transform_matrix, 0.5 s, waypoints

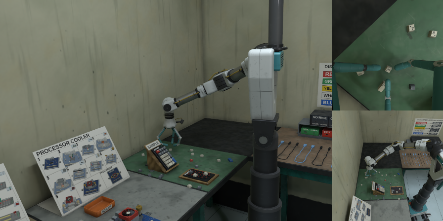R 629 -418 10, -1 1 -100, -16 99 1, 39, tips 0 -26 167, 22 13 168, -22 13 168. Base. Camera -156 1266 724, 42 -88 -24, -91 -42 -6
matrix: -0.987 -0.161 -0.009 0.629 -0.161 0.987 0.012 -0.418 0.007 0.013 -1.000 0.010; gripper: 0.039; thumb: 0.000 -0.026 0.167; index: 0.022 0.013 0.168; middle: -0.022 0.013 0.168
base: 0.000 0.000 0.000

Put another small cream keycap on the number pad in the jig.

matrix: -0.987 -0.163 -0.004 0.635 -0.163 0.987 0.003 -0.424 0.003 0.003 -1.000 -0.007; gripper: 0.040; thumb: 0.000 -0.027 0.167; index: 0.023 0.013 0.168; middle: -0.023 0.013 0.168
